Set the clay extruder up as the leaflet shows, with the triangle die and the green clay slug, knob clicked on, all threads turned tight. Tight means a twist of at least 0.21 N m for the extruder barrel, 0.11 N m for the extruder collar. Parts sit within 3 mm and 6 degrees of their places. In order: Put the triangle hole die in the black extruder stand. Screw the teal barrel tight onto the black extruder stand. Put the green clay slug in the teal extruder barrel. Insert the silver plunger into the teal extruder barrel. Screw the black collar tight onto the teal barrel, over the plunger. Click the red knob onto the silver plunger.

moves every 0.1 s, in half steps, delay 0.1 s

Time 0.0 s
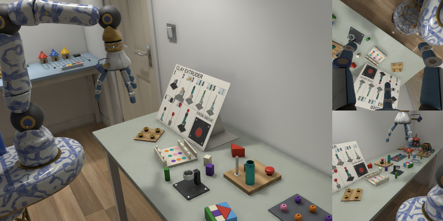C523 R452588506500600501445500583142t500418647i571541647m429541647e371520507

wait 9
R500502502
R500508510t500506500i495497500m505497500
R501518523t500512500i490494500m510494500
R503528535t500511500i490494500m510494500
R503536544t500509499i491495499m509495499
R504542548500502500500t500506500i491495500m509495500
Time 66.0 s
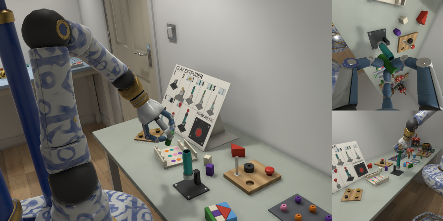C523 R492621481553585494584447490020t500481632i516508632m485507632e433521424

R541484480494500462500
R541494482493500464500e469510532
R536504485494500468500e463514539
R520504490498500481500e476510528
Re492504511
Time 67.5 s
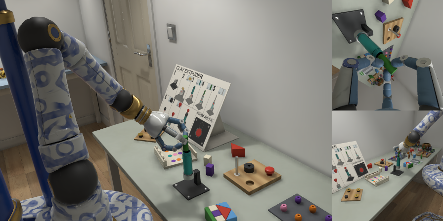C523 R503626476577564491563423493020t500481632i516508632m485507632e424526437

R498512500
hold
R500500500
hold
hold
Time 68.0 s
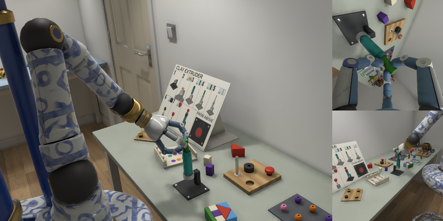C523 R503628477576564491564423493020t500481632i516508632m485507632e424527440

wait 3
Rt500499500i499501499m501501499
Rt500497501i501502500m498503500
Rt500496501i503503500m496504500
Ri503503501m496503501
hold
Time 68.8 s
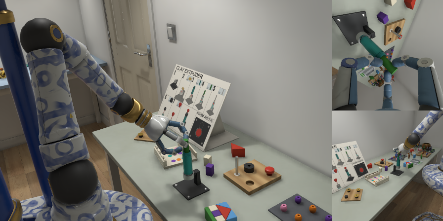C523 R503628477576564491564423493025t500479632i518510632m483510632e424527440

Ri501501500
hold
hold
R502480500494494507500t500501500m501499499
R508464502489490514500t500503499i497498499m504498498
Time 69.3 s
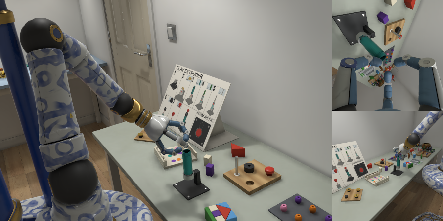C523 R503628477576564491564423494029t500477633i520512632m481511633e424527439

R522464503486486519500t500502500i499499500m501499500
R535476507485482523500t500502499i498499499m502499499
R543492511485480523500t500500501i500500501m499500501
R547504512485478523500
R546512514485478523500
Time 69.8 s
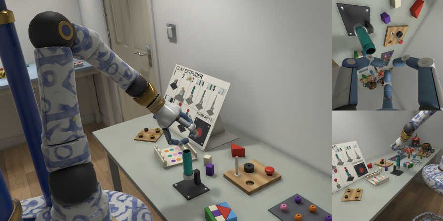C523 R510622478563577493577438514025t500480632i518511632m482510632e433523431

R547514512485478523500
R545518509487476524500
R543520509489474524500
R543520509491474525500
R543522511491474523500
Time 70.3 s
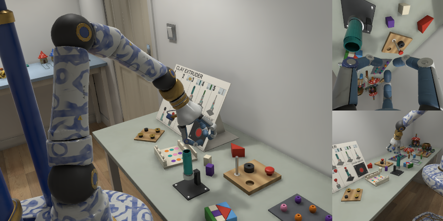C523 R522627481546589494583459538026t500479633i518511633m482510633e442526439

R543524511491474523500
R541524509493474523500
R541524509495474523500
R541524509495472523500
R541524509497472524500
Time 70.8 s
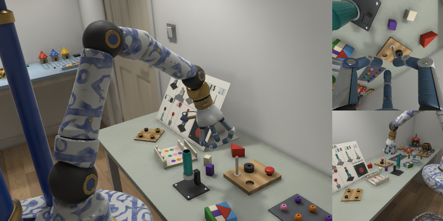C523 R532634484527596496578480559026t500479633i518511633m482510633e458532444

R543524509499472522500
R543524511499474522500
R541524511499474522500
R539522508502474521500
R534518505503476517500
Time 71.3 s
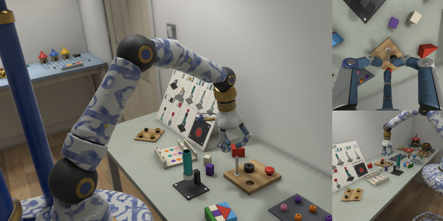C523 R543640487507600499563497578026t500479633i518511633m482510633e476542447

R520510504502486511500
R506504501
hold
hold
R501514496
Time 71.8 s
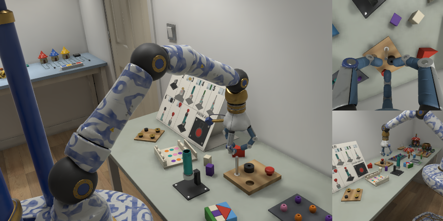C523 R546642488500600500556500583026t500479633i518511633m482510633e484549447

R499528494e500508508
R499532494
R498528498
R500524498
R500522498
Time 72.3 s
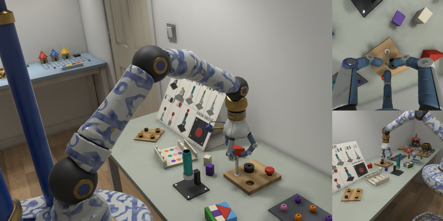C523 R546649487500600500556500583026t500479633i518511633m482510633e485550448

R500522500
R500522500
R500514500
hold
R500500500
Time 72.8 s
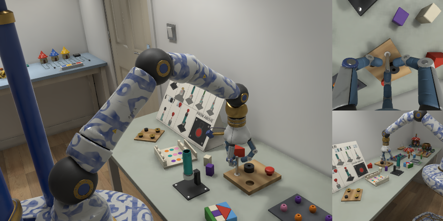C523 R546654487500600500556500583026t500479633i518511633m482510633e486553449

hold
Rt500503500i497498500m503499500
Rt500505500i495497500m505498500
Rt500505500
Rt500505500i495497500m505497500
Rt500504500i495497500m504497500
Rt500504500i495497500m504497500
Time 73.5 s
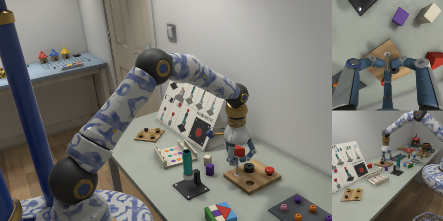C523 R546654487500600500556500583015t500485633i513508633m487508633e486553449

Rt500505500i495497500m505497500
Rt500503500i497498500m503499500
Rt500507494i490494491m510494491
Rt500514487i480489480m519489480
R498496500t500519482i475485471m525485472
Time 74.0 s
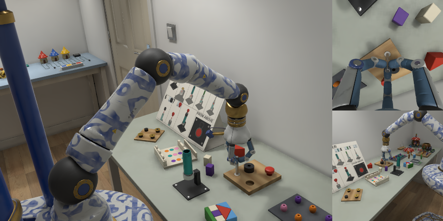C523 R546654487500600500556500583006t500489633i509505634m491506633e486553449

R498476500500494500500t500519484i476486473m524486474
R496454497500486500500t500518484
R485440495500476500500
R471436494500470500500
R461436492500466500500
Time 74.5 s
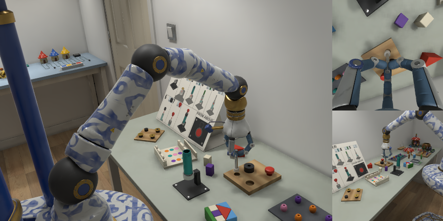C523 R545646486500600500548500588005t500490632i508505632m491505632e484548447

R459438489500464502500
R455440489500464502500
R453442488498464500500
R451444490500464500500
R449446489500466502500
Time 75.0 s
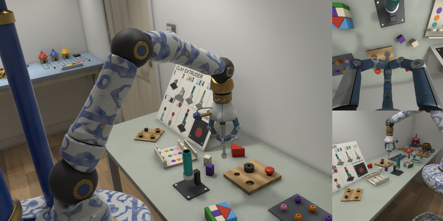C523 R535631484500600500520499598005t500490632i508505632m491505632e473536438

R450448487498466502500
R448450487498464502500
R444454486500464502500
R442456486500466502500
R438462485500466502500
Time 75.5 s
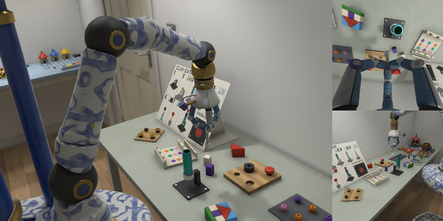C523 R519616481500600500484500599005t500490632i508505632m491505632e462528430

R438472485500466500500
R444486486500470500500
R455496489500478502500
R475502495500488502500
hold
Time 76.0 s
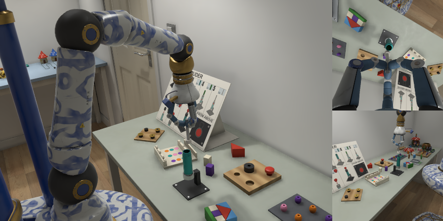C523 R505610477501600501459500591004t500490632i508505632m491505632e451522421

hold
hold
R500514498500500502500
R499528496502500502500
R501532496
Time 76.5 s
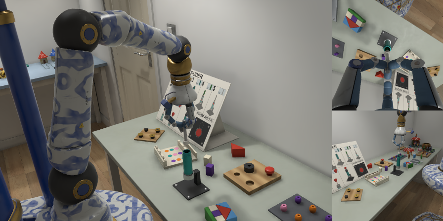C523 R503611477500600500455500590004t500490632i508505632m491505632e451522421

R500526498502500500500
R500520500
R498514500
R498508500
hold
